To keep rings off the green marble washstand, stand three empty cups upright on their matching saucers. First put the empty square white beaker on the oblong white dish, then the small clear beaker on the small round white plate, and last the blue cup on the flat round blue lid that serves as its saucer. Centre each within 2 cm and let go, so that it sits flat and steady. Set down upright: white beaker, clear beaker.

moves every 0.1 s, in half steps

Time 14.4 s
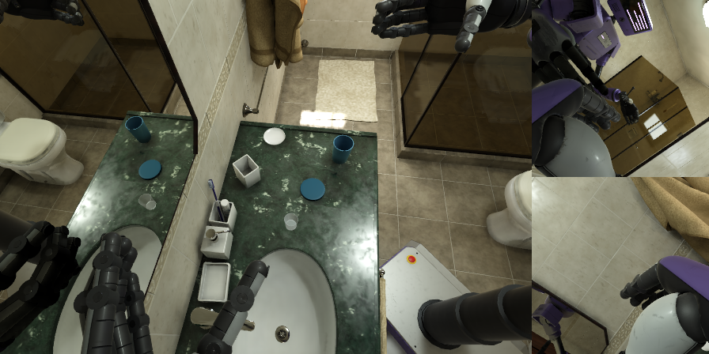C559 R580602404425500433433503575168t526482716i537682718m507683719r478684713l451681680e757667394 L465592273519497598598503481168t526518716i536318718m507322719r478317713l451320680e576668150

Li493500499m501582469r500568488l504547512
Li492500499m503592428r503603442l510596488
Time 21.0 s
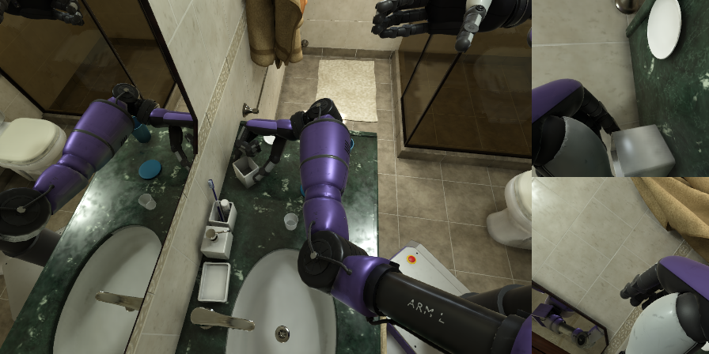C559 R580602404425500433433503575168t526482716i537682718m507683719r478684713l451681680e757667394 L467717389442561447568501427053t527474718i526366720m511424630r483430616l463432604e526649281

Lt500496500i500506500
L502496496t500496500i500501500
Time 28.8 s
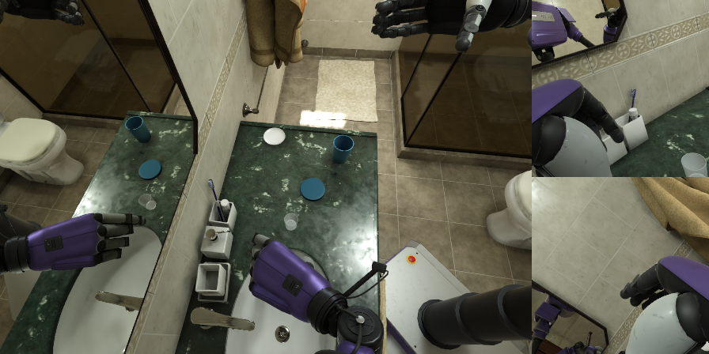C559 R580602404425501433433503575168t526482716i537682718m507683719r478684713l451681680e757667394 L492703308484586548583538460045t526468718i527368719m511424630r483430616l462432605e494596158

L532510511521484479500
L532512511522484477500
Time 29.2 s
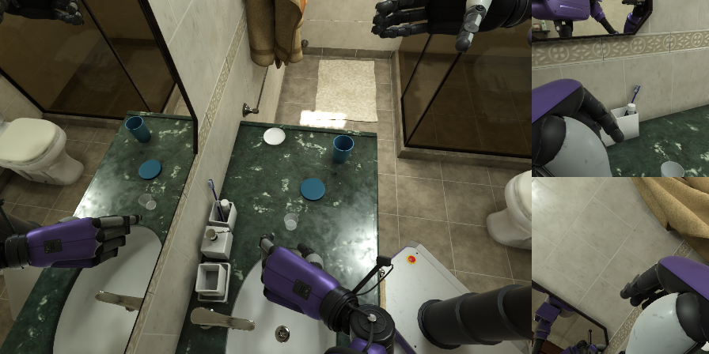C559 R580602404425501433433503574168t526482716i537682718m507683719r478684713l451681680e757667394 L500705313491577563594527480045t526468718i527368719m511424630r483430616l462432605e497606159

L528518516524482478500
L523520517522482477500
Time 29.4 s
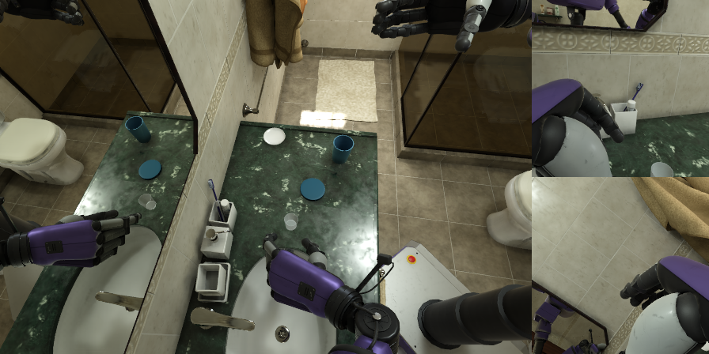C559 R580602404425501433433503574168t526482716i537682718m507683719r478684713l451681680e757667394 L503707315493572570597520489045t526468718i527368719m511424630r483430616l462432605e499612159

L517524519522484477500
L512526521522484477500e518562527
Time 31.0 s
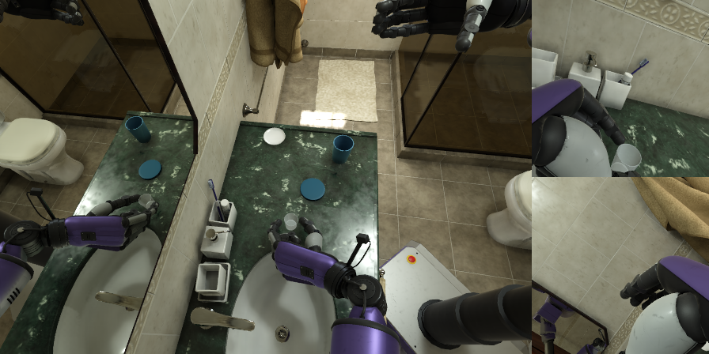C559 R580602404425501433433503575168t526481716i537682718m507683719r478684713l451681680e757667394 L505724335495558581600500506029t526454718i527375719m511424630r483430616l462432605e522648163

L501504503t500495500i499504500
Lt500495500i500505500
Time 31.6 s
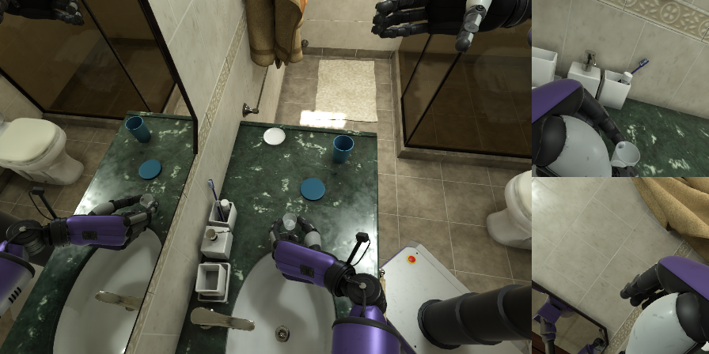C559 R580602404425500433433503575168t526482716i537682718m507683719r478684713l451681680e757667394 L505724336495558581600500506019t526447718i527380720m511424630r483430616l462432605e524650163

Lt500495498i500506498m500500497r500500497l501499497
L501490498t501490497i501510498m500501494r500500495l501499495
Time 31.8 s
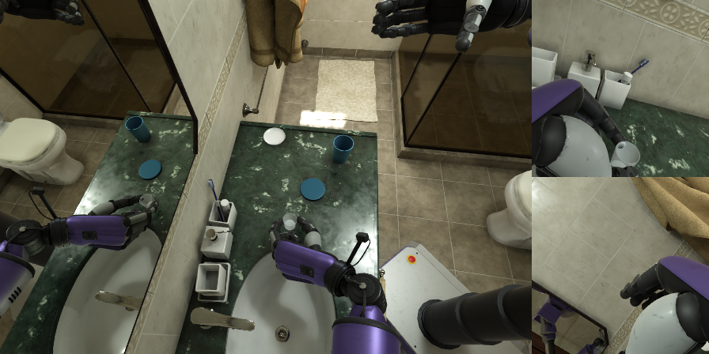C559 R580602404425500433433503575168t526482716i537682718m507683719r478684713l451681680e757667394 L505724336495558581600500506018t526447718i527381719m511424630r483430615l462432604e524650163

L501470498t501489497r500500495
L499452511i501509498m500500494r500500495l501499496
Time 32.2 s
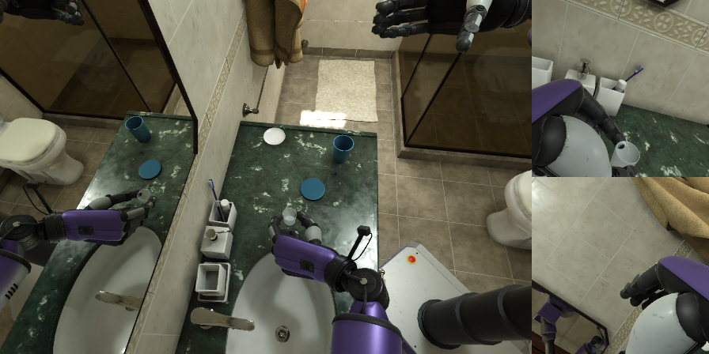C559 R580601404425500433433503575168t526481716i537682718m507683719r478684713l451681680e757667394 L504716340496557582600500505016t527446717i527382719m511425620r483429608l463430597e521648165

L485470592500512500500m500500495r500499495l500499496e470520581
L486486600500514500500m500500495r499499495l500499496e477528591
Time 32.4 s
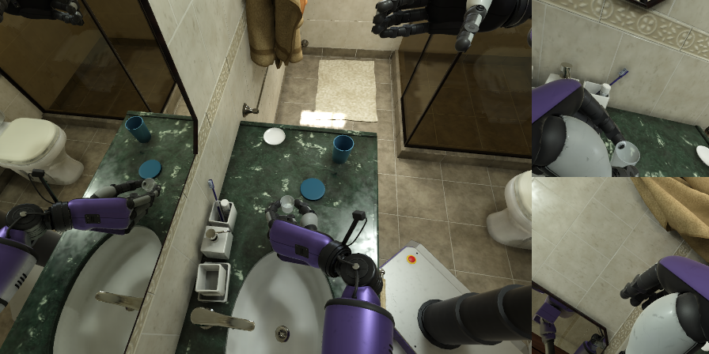C559 R580602404425501434434503575168t526482716i537682718m507683719r478684713l451681680e757667394 L503713350499558582600500501016t527446717i527382719m511425617r483429604l463429595e518650172

L485492601500514500500m500499495r499499495l500499496e479528594
L486494600500514500500e481524595
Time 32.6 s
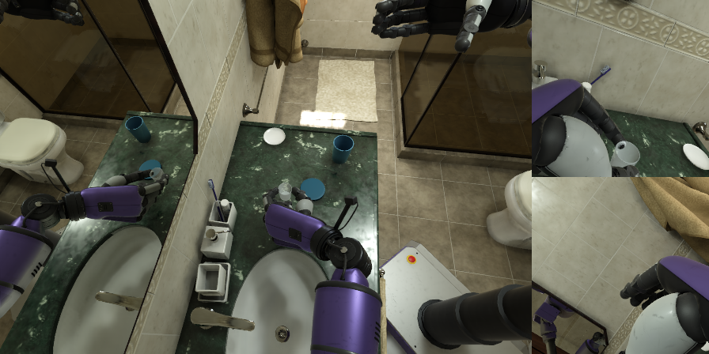C559 R580602404425501434434503575168t526482716i537682718m507683719r478684713l451681680e757667394 L502712358502558582600500497016t527446717i527382719m511425614r483429602l462428592e517653180

L486494600500514500500m500498497r500498497l500499497e482520598
L486494600500514500500e483516600
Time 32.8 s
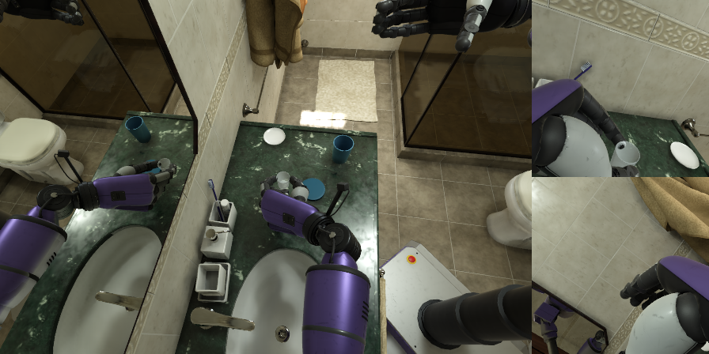C559 R580602404425501434434503575168t526482716i537682718m507683719r478684713l451681680e757667394 L500712372507558581600500491017t527446717i527382719m511423611r483428599l462428590e515655189

L486494600500512500500m500498498r499497498l500499499e483512605
L485496597500512500500e484510608
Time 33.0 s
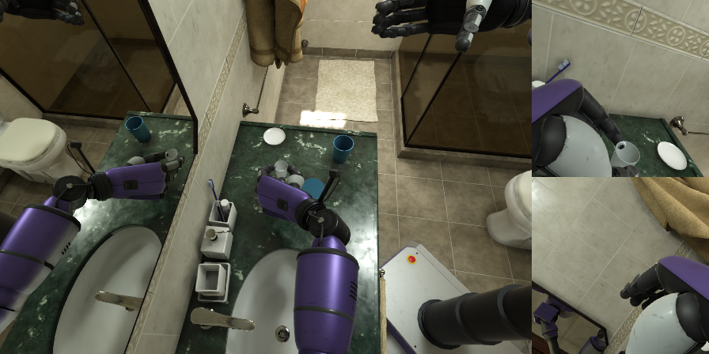C559 R580602404425501434434503575168t526482716i537682718m507683719r478684713l451681680e757667394 L498712384512557581599500486018t527446717i527382719m511422610r483426598l461427589e513656198

L486494600500512500500e485506610
L484494599499510502500e486500613
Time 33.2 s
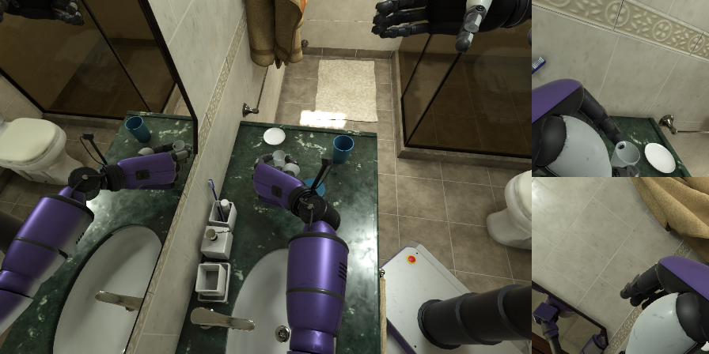C559 R580602404425501434434503575168t526482716i537682718m507683719r478684713l451681680e757668394 L497713392515557581598500482018t527446717i527382719m511421610r482426598l461427589e512656207

L484492599499510502500e489496616
L486494600499510502500e492492618
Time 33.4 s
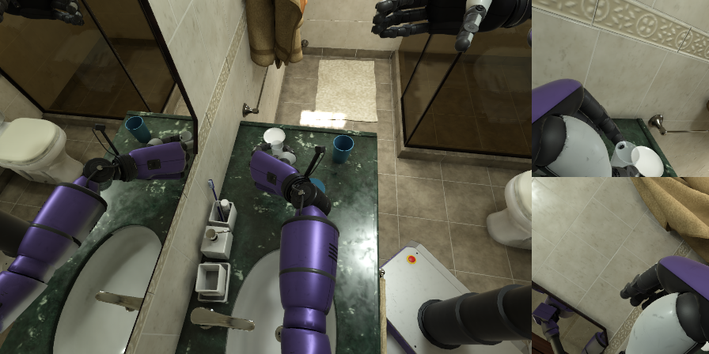C559 R580602404425501434434503575168t526482716i537682718m507683719r478684713l451681680e757667394 L495712406520557580597500476018t527446717i527382719m511421610r482425598l461427589e510655217

L486496600499510502500e493486621
L485498592499508502500e499484619
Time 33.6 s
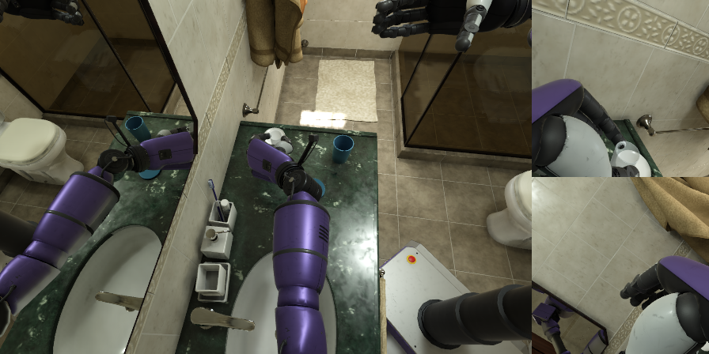C559 R580602404425501434434503575168t526482716i537682718m507683719r478684713l451681680e757667394 L494712415523557579596500472018t527446717i527382719m511421610r482425598l461427589e509654227

L487504583499508502500e505484611
L490512562499504502500e511492594
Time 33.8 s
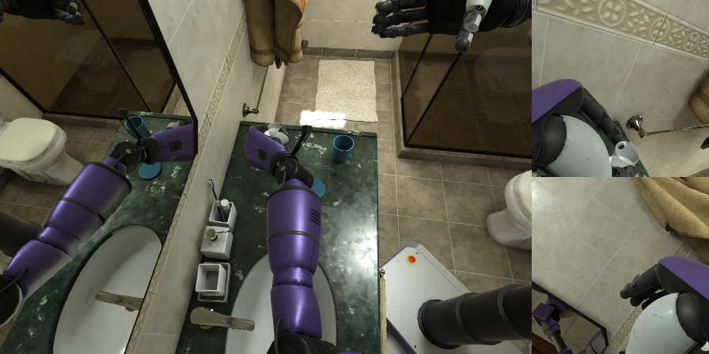C559 R580602405425501434434503575168t526482716i537682718m507683719r478684713l451681680e757667394 L493714428528556578594500466018t527446717i527382719m511421610r482425598l461427589e508652237

L493522532499500502500
L498524508
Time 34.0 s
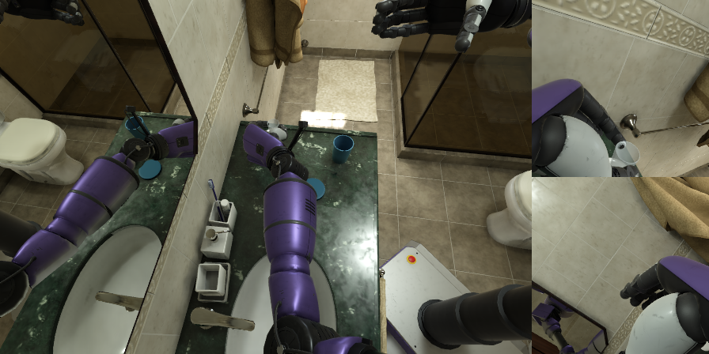C559 R580602404425501434434503575168t526481716i537682718m507683719r478684713l451681680e757668394 L492715432529556577594499465018t527446717i527382719m511421610r482425598l461427589e509651242

L499512497
hold
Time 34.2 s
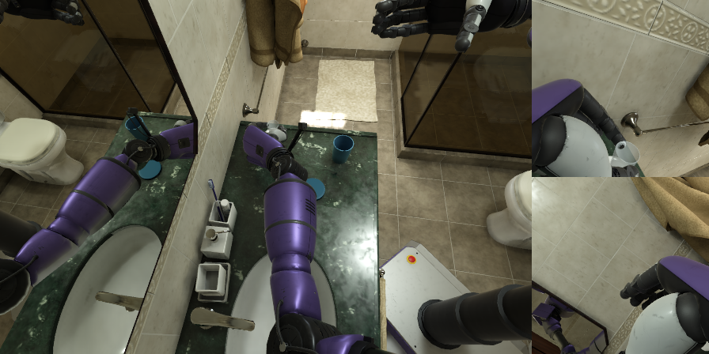C559 R580602404425501433433503575168t526482716i537682718m507683719r478684713l451681680e757667394 L492718432529557577594500465018t527446717i527382719m511421610r482425598l461427589e510652242

hold
hold
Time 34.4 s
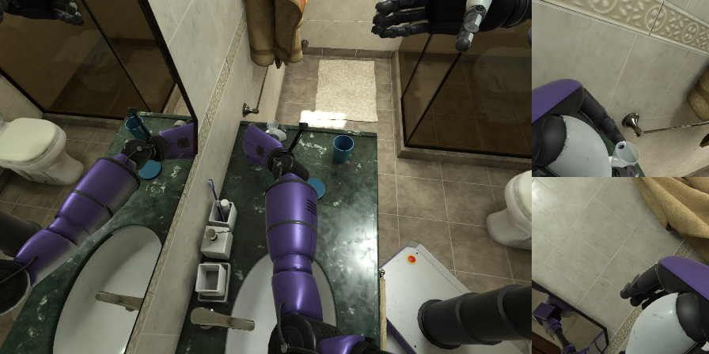C559 R580602404425500433433503575168t526482716i537682718m507683719r478684713l451681680e757667394 L492718432528557577594500466018t527446717i527382719m511421610r482425598l461427589e510653242

hold
L503510499
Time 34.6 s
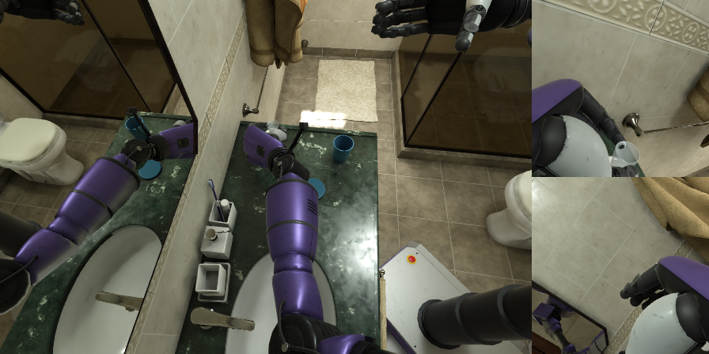C559 R580602404425500433433503575168t526482716i537682718m507683719r478684713l451681680e757667394 L492718432528557577594500466018t527446717i527382719m511421610r482425598l461427589e511653242

L507520499
L507524499
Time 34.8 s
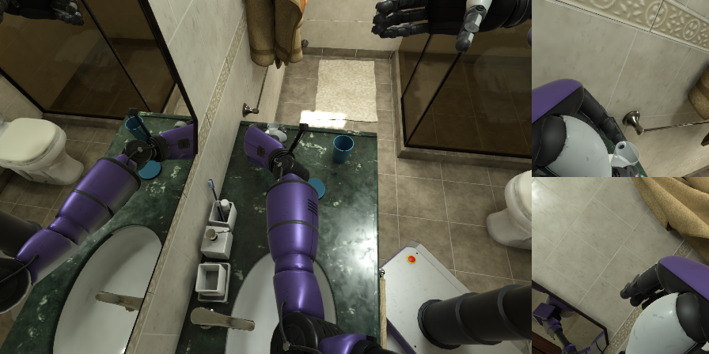C559 R580602404425500433433503575168t526481716i537682718m507683719r478684713l451681680e757667394 L492720432528557577594500466018t527446717i527382719m511421610r482425598l461427589e512654243

L504518497t500493498i501507498
L502512496t500498500i500502500
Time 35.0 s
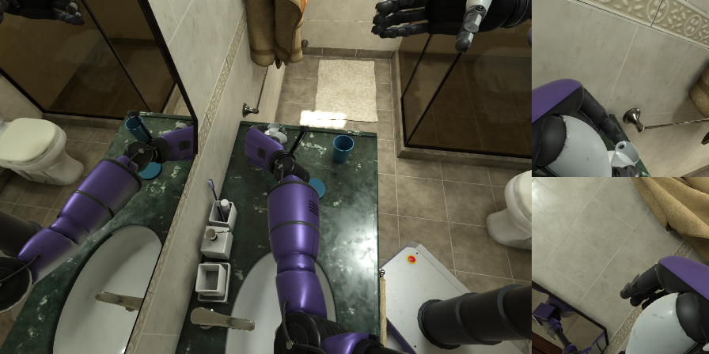C559 R580602404425500433433503575168t526482716i537682718m507683719r478684713l451681680e757667394 L492722433528557577594500466018t527446717i527382719m511421610r482425598l461427589e513655243

L502510496t500501500i500499500l500500501
Lt500502500i500498500l500500501
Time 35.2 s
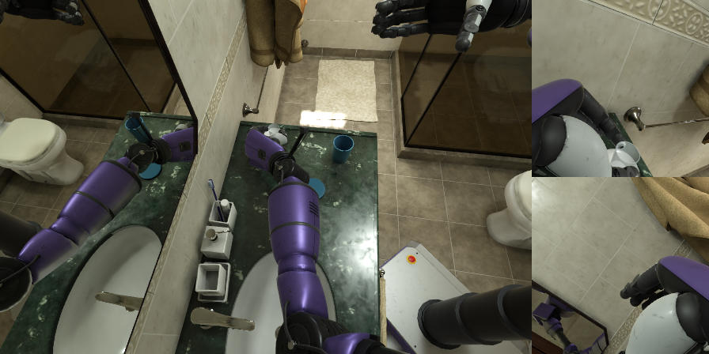C559 R580602404425500433433503575168t526482716i537682718m507683719r478684713l451681680e757667394 L492723433528557577594500466019t527447717i527381719m511421610r482425598l461427589e514656243

Lt500503500i500497500l501500500
Lt500504500i500496500l501500500
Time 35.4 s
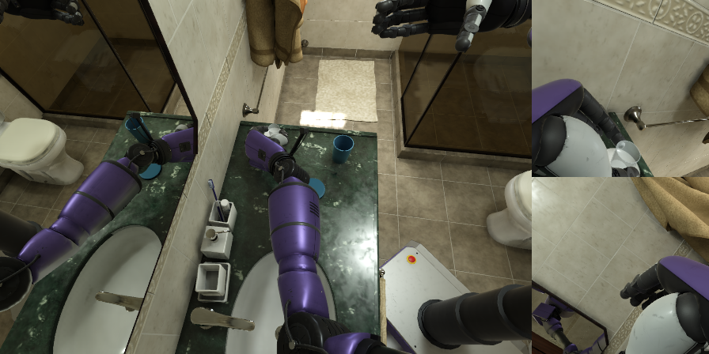C559 R580602404425500433433503575168t526482716i537682718m507683719r478684713l451681680e757667394 L492724433528557577594500466022t527448717i527380719m511421610r482425598l461427590e514656243

Lt500511500i500494500m500502509r501504505l502503506
Lt500510500i500497500m500501510r501504511l501501506
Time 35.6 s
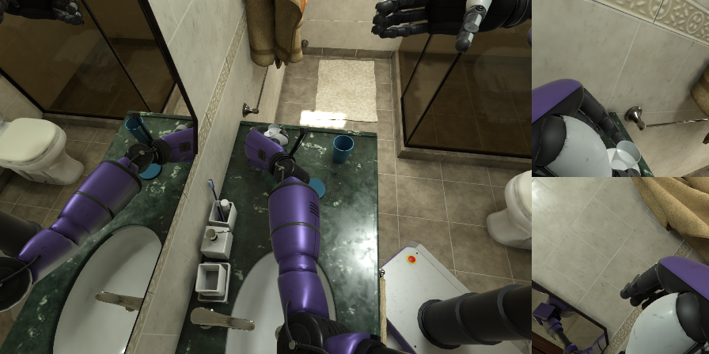C559 R580602404425500433433503575168t526482716i537682718m507683719r478684713l451681680e757667394 L492724432528557577594500466025t527451717i527377719m511421610r482426598l461427590e514657243

L500488491t500507500m500500510r500502507l501502505
L493472477t500503500m500500510r500501504l500501503
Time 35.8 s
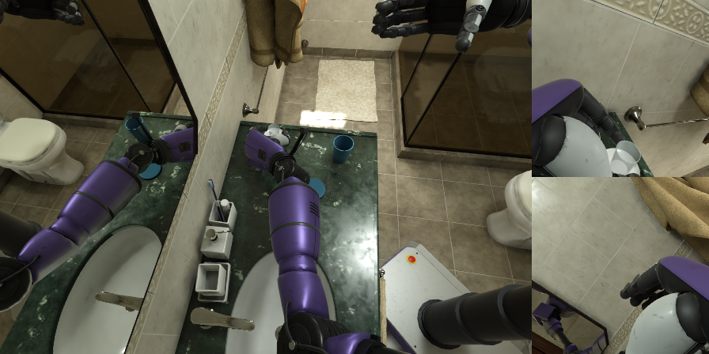C559 R580602404425500433433503575168t526481716i537682718m507683719r478684713l451681680e757667394 L492724432528557577594500466034t526459717i527375719m511423619r483429606l462428595e514656243

L494450457m500500504r500500504l502504506e464468483
L500434440m500500504r500500504
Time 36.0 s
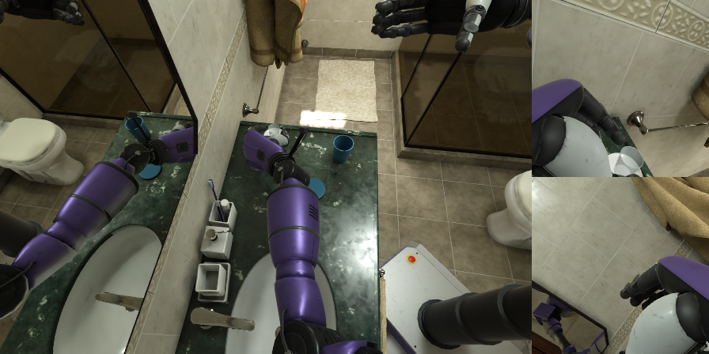C559 R580602404426500433433503574168t526482716i537682718m507683719r478684713l451681680e757667394 L491718428526557578595501468035t527460717i527375719m511423625r483430609l462431598e511654238

L520434430t500509500i500492500m500500503r500500504l501501504
L552450429501506498500t500517500i500484500r500500504l500500503
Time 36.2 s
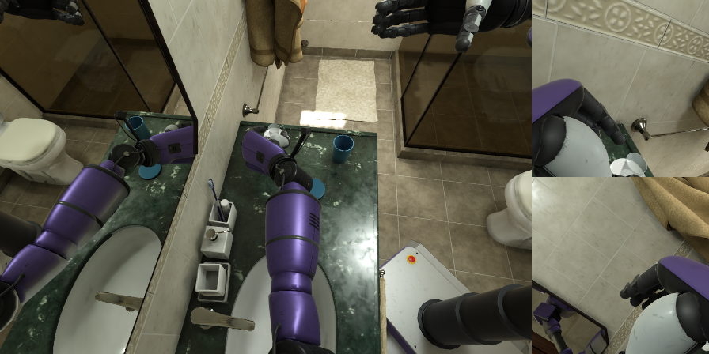C559 R580602404426500433433503574168t526482716i537682718m507683719r478684713l451681680e757667394 L492711420525557578595501469039t527463717i527372719m511423627r483430612l463432602e507651230

L578470435t500517500i500485500m500501503r500500504e497498456
L590482441504506497500t500510500l500499502e507508463
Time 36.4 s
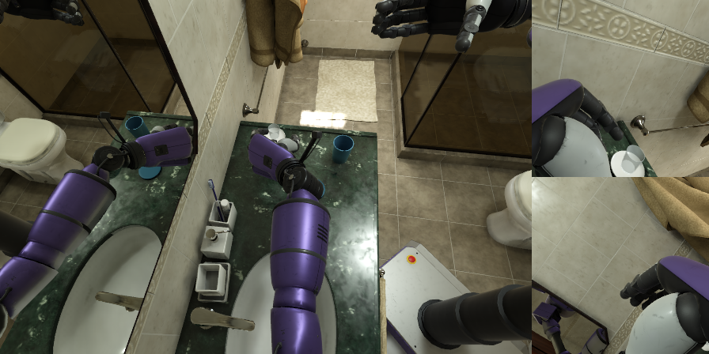C559 R580602404426500433433503574168t526482716i537682718m507683719r478684713l451681680e757667394 L497707414526558578595501468054t526473717i527362719m511423628r483430614l463432603e506651222

L596488444e513514468
L598492443e517518468
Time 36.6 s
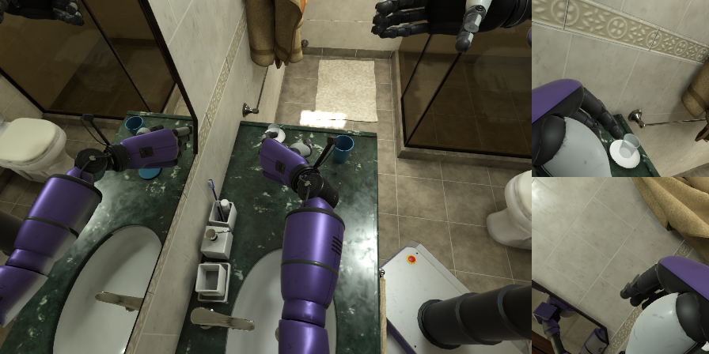C559 R580602404426500433433503574168t526482716i537682718m507683719r478684713l451681680e757667394 L507705408526557578595501468062t526479717i527358719m511424630r483430616l462432604e508653216

L597488445504506497500e518518471
L598488443504506497500e518516471
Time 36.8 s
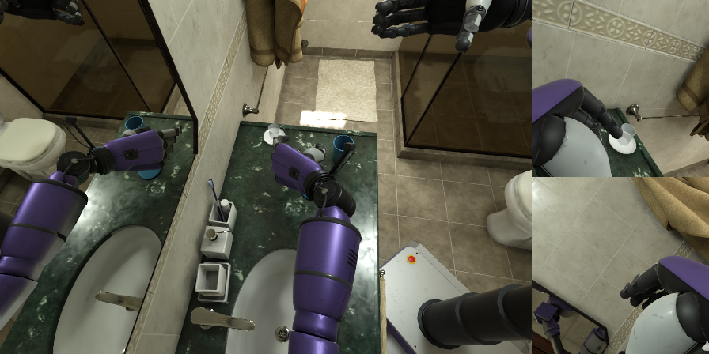C559 R580602404426500433433503574168t526482716i537682718m507683719r478684713l451681680e757667394 L519704400526557578595501468063t526479717i527358719m511424630r483430616l462431605e511655211

L596490442e520516472
L596490442504504497500e523516475
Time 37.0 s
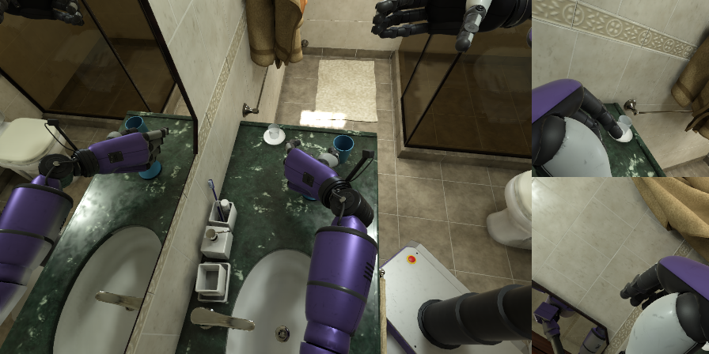C559 R580602404426500433433503574168t526482716i537682718m507683719r478684713l451681680e757667394 L529702394526556578595501467063t526479717i527358719m511424630r483430616l462431605e513657206

L595496454
L591508472504506497500
